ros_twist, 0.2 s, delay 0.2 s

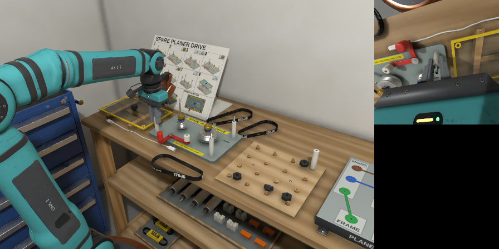R 489 -18 66, 1 0 -100, 22 98 0, 15. Camera -297 -589 612, 75 42 -51, 46 -89 -5

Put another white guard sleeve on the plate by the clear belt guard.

twist: {linear: {x: -0.003, y: 0.001, z: 0.121}, angular: {x: 0.00, y: 0.00, z: 0.00}}
gripper: {position: 0.033}
